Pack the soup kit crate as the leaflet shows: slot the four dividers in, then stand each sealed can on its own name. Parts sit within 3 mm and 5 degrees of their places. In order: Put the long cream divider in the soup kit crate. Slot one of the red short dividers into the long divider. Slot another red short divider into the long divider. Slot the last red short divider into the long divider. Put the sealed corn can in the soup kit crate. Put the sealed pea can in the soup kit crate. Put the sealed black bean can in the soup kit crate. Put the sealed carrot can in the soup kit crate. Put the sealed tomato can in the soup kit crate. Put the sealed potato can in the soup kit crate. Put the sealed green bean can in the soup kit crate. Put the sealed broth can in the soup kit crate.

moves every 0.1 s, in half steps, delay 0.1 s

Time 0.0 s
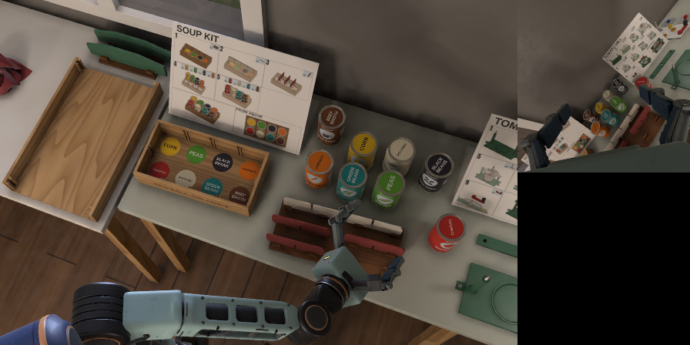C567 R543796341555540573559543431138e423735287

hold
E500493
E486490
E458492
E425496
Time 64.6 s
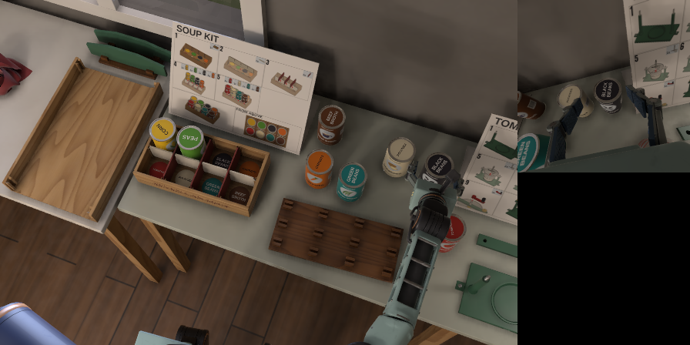C567 R593860398526565571594501465097e530802272

hold
hold
R506522513499500498490
R511546527
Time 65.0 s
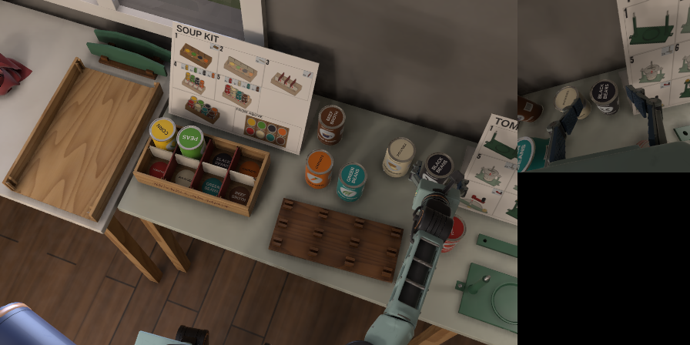C567 R594860398527565571593500464097e530803273

R511556534500500500500
R510546529
R510534525
R509526520
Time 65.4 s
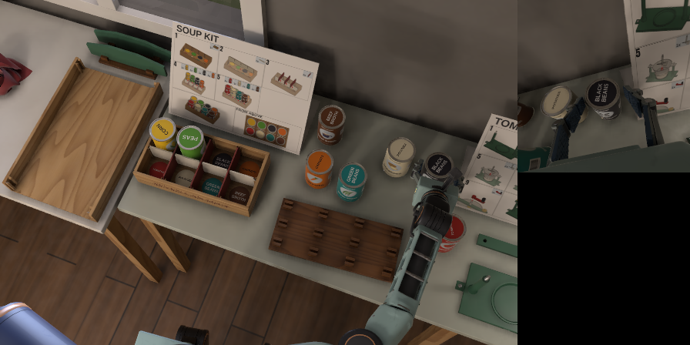C567 R596870404527565571593500464087e531810280

R505514511
hold
hold
R500500500500500500460
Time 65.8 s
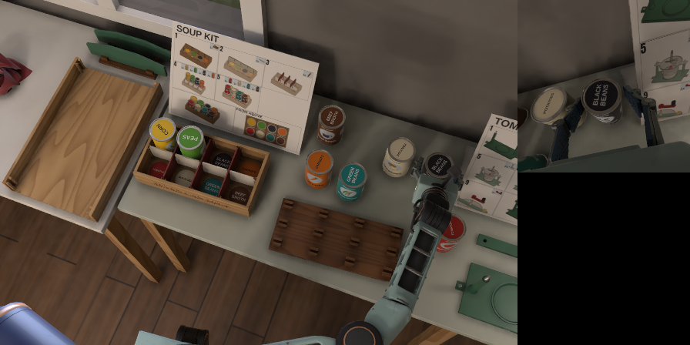C567 R597873407527565571593500464087e531813284

R500500500500500500460
R500500500500500500460
R502500499500500500460
R502496499500500500490
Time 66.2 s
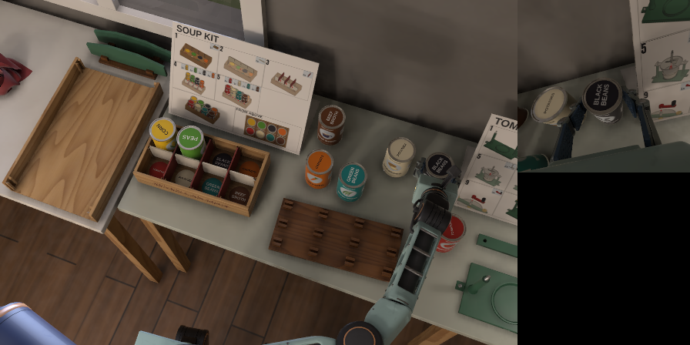C567 R597873407527565571593500464074e531813284

R501472497500500500490
R497442495500498500490
R484414484502492499500
R471406469502486499500
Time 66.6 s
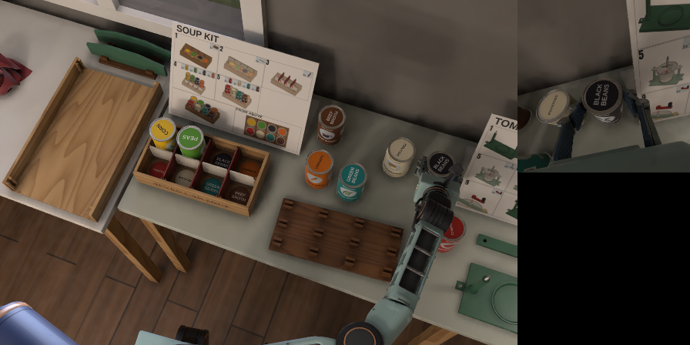C567 R597868406527565571594500465074e531810283

R460410455502484499500
R443422452500484500500
R426434456500484500500
R414442466500484500500
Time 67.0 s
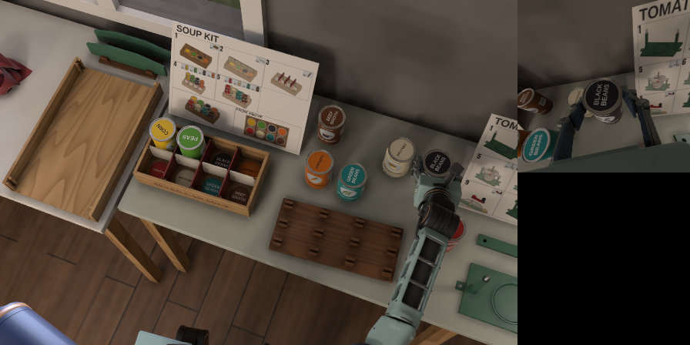C567 R589850398520565573597499474074e530801270

R403454481500482500500
R397466498501482502500
R393476510501482502500
R393480517500482500500
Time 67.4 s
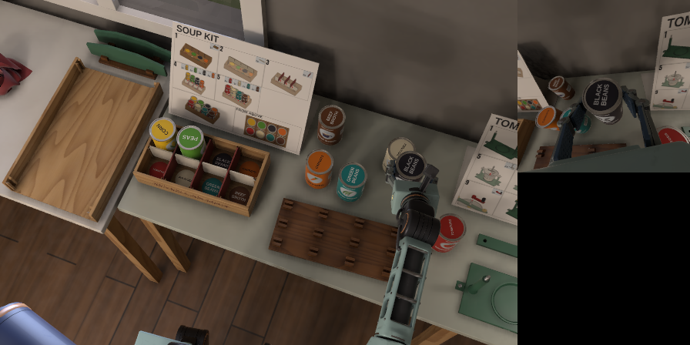C567 R569840393511565575599499486074e527794259

R394486521500484500500
R395488523501484502500
R392490523501484502500
R393494524500484500500
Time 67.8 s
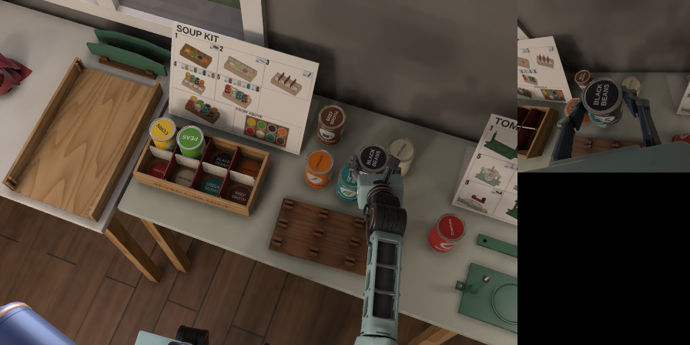C567 R546837398502565576600499498074e524788258

R393498524500486500500
R393500524500486500500
R393500524500484500500
R396504525501484502500
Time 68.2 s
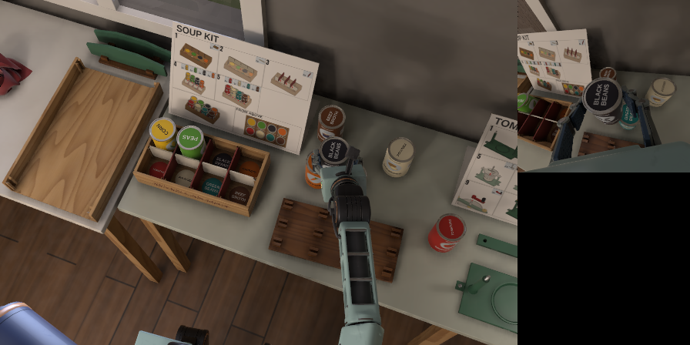C567 R523837403494565576600499508074e522782262

R399508525499486503500
R396510525500486500500
R398512524500486500500
R400514524500484500500
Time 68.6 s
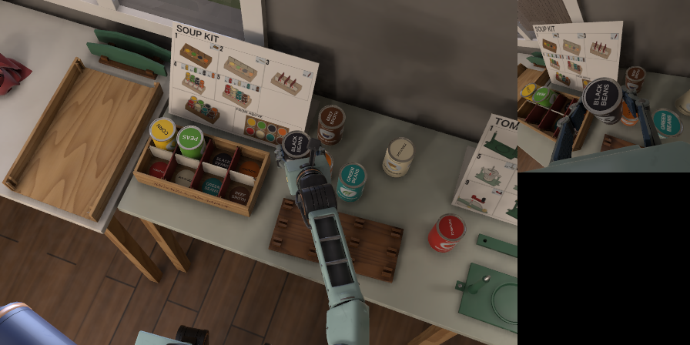C567 R498839410485565574598499520074e520776273

R401518526500484500500
R400522527500486500500
R400524524500486500500
R402526523500486500500
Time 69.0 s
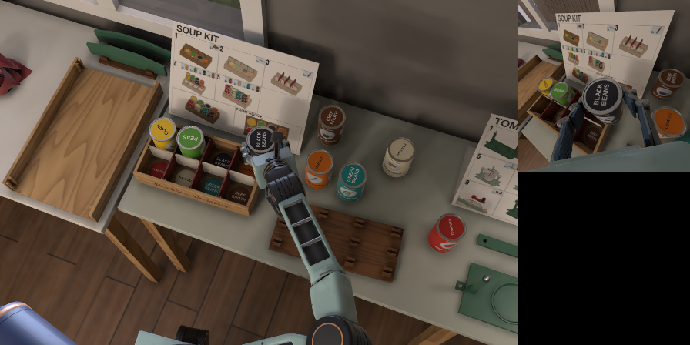C567 R479843415478565572595499530074e517773282

R411526522500488500500
R420524521500488500500
R432520517501490502500
R449516513500492500500
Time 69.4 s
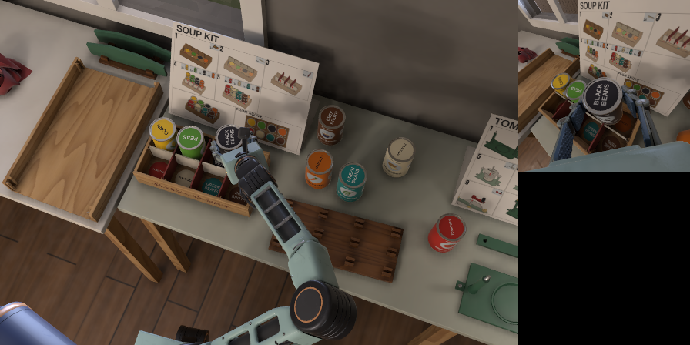C567 R457850421470565569592500540074e509767299

R470506506
hold
hold
R502498499501500502500
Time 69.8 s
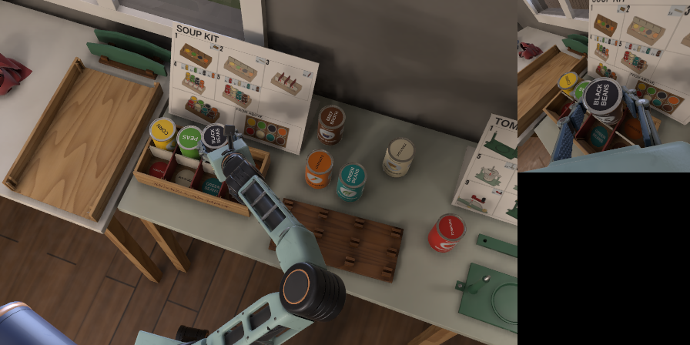C567 R451852422468565569591500543074e507766302

hold
hold
R496500505
R493504512
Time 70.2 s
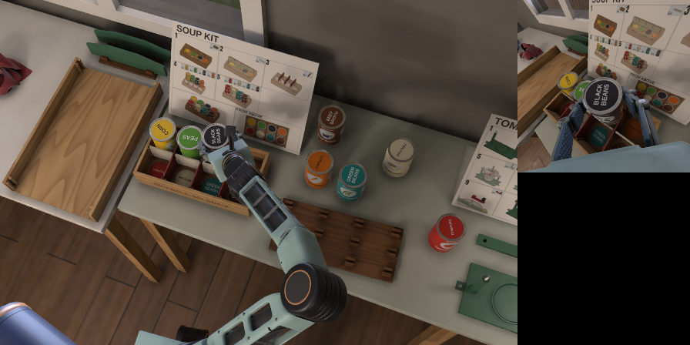C567 R451852422468565569590500543074e507767302

R494510509
R498516501
R502522499
R499528498e454468524
